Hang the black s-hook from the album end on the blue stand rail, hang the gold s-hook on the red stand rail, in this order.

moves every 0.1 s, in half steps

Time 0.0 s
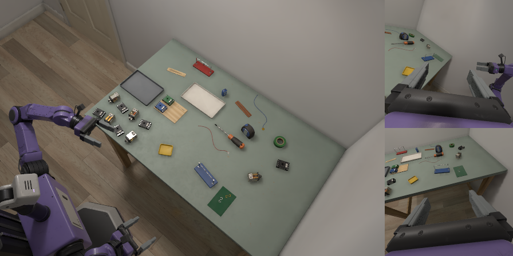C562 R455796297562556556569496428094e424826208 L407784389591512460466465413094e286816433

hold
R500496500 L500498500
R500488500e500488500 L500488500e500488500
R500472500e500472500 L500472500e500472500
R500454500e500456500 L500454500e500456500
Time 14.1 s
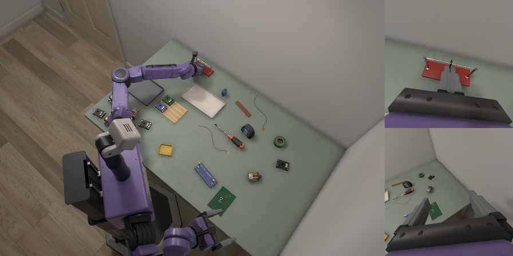C562 R529765296576556532542496409094e472795222 L513843538546560565581501442002e407802482

L503494507
L504496505
L504498505
L506500506
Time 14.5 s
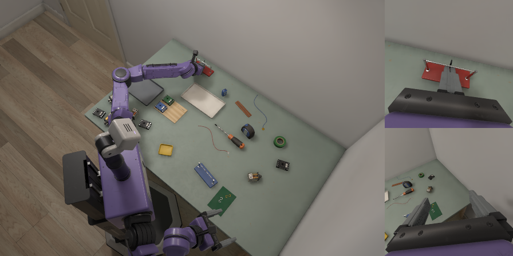C562 R529765296576556532542496409094e472795222 L514843539546560565582501442002e408802482

L504504508
L503504507
L504506505499500502500
L502506504496500502500
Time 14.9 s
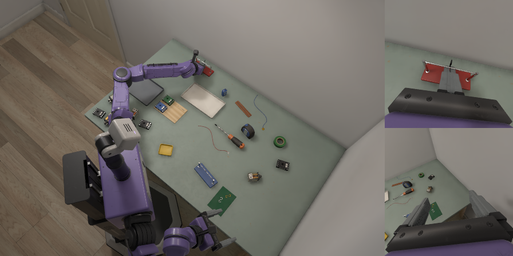C562 R529765296576556532542496409094e472795222 L515843540546560565582501442002e409801482

L502508501492500504500
L500508500487500508500
L497508498481498514500
L496508495475500519500
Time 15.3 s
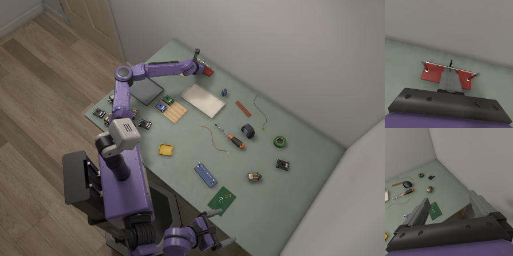C562 R529765296576556532542496409094e472795222 L514845540542567561582501442002e411800482

L494510491468500522500
L492510487466500523500
L489508483468500522500
L489504481473500518500
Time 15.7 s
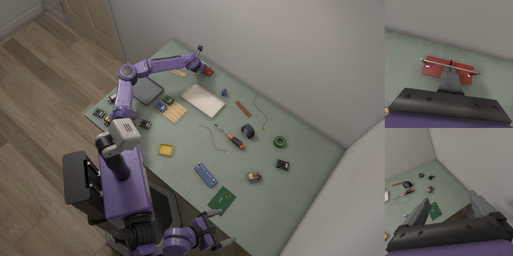C562 R529765296576556532542496409094e472795222 L513847538532582547582501442002e416796482

L486502478481500514500
L485498476486500510500
L482492473
L480484472497500501500
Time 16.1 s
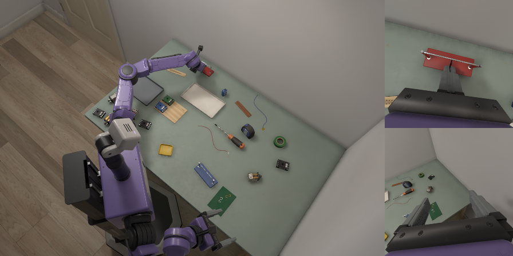C562 R529765296576556532542496409094e472795222 L511846534528587541581501442002e417795482

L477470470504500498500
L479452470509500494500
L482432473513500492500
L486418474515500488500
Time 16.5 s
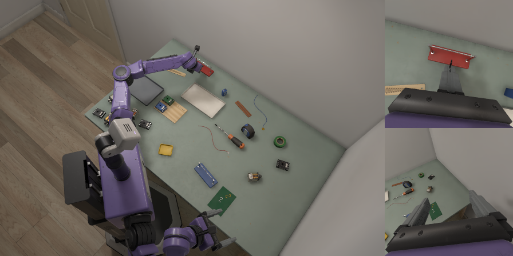C562 R529765296576556532542496409094e472795222 L507840530530584544581501442002e410798482

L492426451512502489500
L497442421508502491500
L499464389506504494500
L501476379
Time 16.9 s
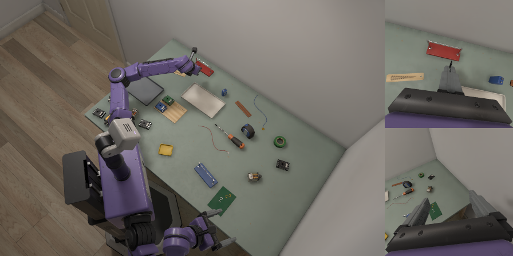C562 R529765296576556532542496409094e472795222 L506829516536579549580500441002e405802481

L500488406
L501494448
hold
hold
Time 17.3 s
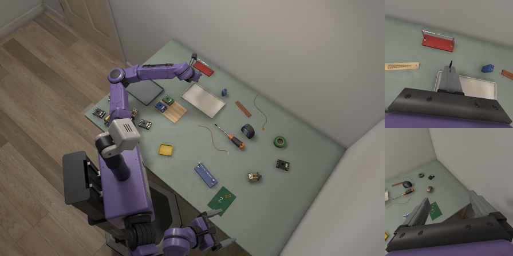C562 R529765296576556532542496409094e472795222 L506827507537579549580500440002e404802481

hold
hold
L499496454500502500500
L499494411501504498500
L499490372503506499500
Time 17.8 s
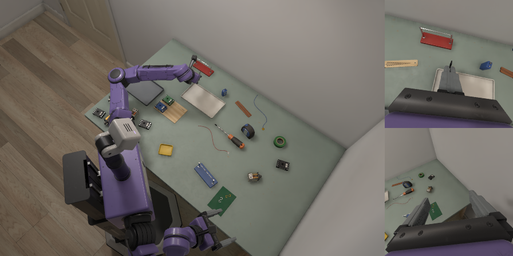C562 R529765296576556532542496409094e472795222 L506827502537579549580500440002e404802481

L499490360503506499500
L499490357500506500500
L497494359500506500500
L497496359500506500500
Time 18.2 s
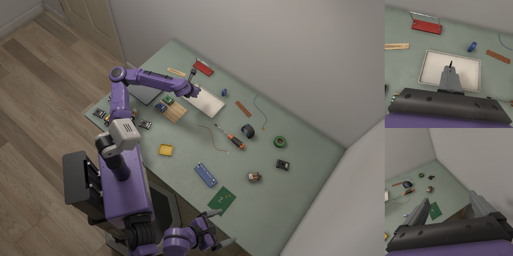C562 R529765296576556532542496409094e472795222 L506826482539578549578500437002e407799482

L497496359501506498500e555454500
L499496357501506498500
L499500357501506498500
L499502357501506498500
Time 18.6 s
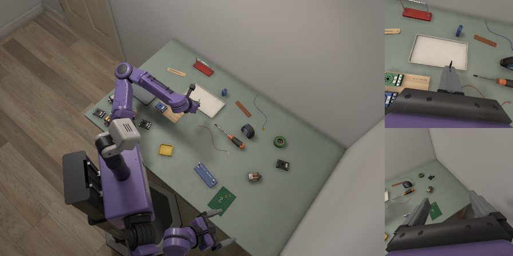C562 R529765296576556532542496409094e472795222 L505825456541577548576500435002e417790481

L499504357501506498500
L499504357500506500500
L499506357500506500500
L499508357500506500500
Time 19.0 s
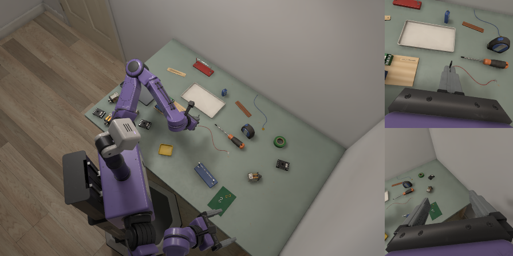C562 R529765296576556532542496409094e472795222 L504825433544576548574500432002e434778476

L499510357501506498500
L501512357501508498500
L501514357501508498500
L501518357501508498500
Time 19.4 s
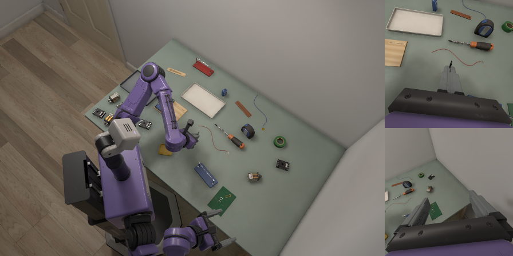C562 R529765296576556532542496409094e472794222 L504827410546575548571501430002e455769462

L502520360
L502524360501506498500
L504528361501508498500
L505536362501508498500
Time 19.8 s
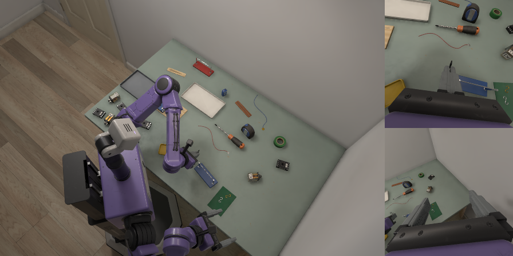C562 R529765296576556532542496409094e472794222 L504831387548574547569501428002e472767441

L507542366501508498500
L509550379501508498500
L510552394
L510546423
